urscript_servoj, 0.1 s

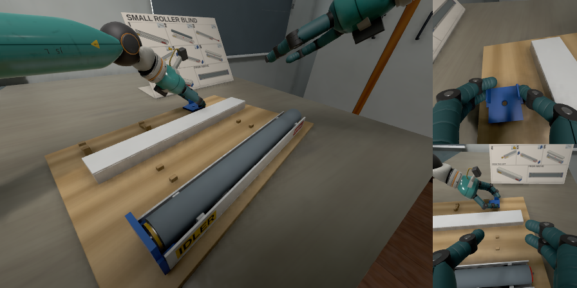R joints 43 92 -28 132 -127 31 -52, 514 -222 175, 68 47 -57, 57 -82 1, 59, tips 0 -39 145, 12 37 146, -12 37 146. L joints 80 29 -55 66 -114 39 -108, 683 -59 36, 46 -61 -65, -86 -49 -15, 36, tips 0 28 145, 12 -19 145, -12 -32 147. Torso joints 412. Base. Head -12 35. Camera 186 -18 209, 80 -17 -57, -21 -98 0
servoj([0.7463, 1.6105, -0.4953, 2.3015, -2.2200, 0.5468, -0.8996]) # right
rq_move(136) # right
set_thumb([0.000, -0.039, 0.145]) # right
set_index([0.012, 0.037, 0.146]) # right
set_middle([-0.012, 0.037, 0.146]) # right
servoj([1.4047, 0.5047, -0.9533, 1.1595, -1.9881, 0.6736, -1.8881]) # left
rq_move(181) # left
set_thumb([0.000, 0.028, 0.145]) # left
set_index([0.012, -0.019, 0.145]) # left
set_middle([-0.012, -0.032, 0.147]) # left
set_torso([0.412])
set_base([0.000, 0.000, 0.0000])
set_head([-0.2084, 0.6046])

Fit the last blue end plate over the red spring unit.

servoj([0.8893, 1.5653, -0.5566, 2.3277, -2.0731, 0.6547, -1.0096]) # right
rq_move(126) # right
set_thumb([0.000, -0.041, 0.145]) # right
set_index([0.012, 0.040, 0.146]) # right
set_middle([-0.012, 0.040, 0.146]) # right
servoj([1.4276, 0.5307, -0.9414, 1.2040, -1.9777, 0.7159, -1.8536]) # left
rq_move(211) # left
set_thumb([0.000, 0.019, 0.143]) # left
set_index([0.012, -0.020, 0.144]) # left
set_middle([-0.012, -0.018, 0.144]) # left
set_base([0.000, 0.000, 0.0001])
set_head([-0.2102, 0.6039])
